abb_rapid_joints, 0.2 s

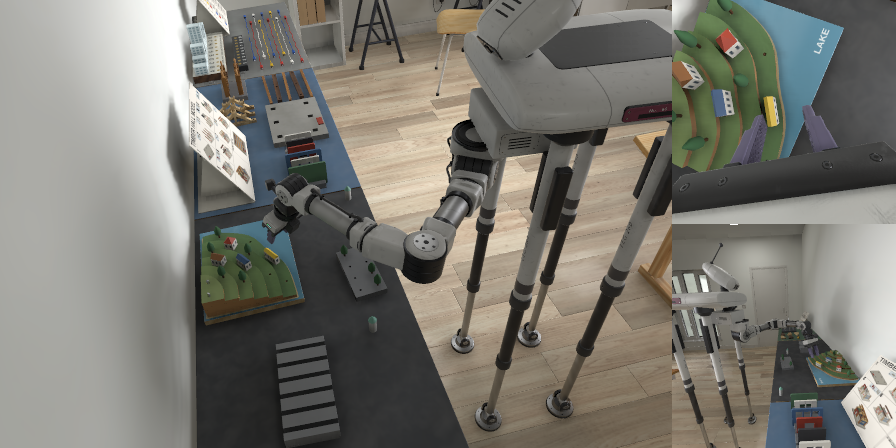R joints -61 92 84 109 -93 -69 0, 775 -14 122, 29 -31 -90, -74 -67 -1, 46. Torso joints 597. Base. Camera 637 1021 1084, -2 -74 -68, -99 10 -8
MoveAbsJ [-61.3,91.9,84.5,109.2,-92.9,-69.3,-0.3], vmax, fine, tool0;
g_MoveTo 46.3;
Set_torso [597.5];
Set_base [0.0,0.0,0.0];

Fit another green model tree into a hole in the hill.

MoveAbsJ [-68.8,90.5,84.1,119.1,-94.9,-70.2,4.1], vmax, fine, tool0;
Set_base [-0.2,0.0,0.0];
